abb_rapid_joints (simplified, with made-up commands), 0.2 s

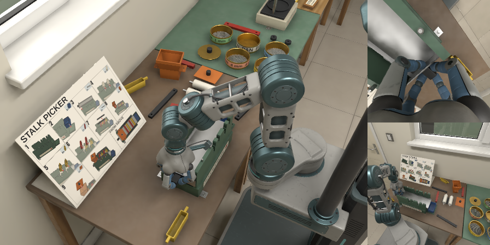R joints -63 35 -2 131 0 52 -62, 376 276 93, 0 0 -100, 0 100 0, 27, tips 0 -23 157, 16 0 156, 0 24 158, -17 0 156. Torso joints 509. Camera 43 846 1115, 31 -58 -75, -88 -47 0
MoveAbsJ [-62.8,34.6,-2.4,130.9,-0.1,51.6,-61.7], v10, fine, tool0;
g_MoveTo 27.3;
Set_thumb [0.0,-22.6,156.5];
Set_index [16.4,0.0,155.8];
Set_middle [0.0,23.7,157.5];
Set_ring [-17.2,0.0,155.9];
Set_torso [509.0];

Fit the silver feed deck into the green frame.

MoveAbsJ [-62.9,34.2,-1.0,131.6,0.8,49.5,-61.8], v60, fine, tool0;
g_MoveTo 12.3;
Set_thumb [0.0,13.4,130.6];
Set_index [-25.6,1.0,119.8];
Set_middle [0.0,-28.8,109.1];
Set_ring [25.8,1.0,117.8];
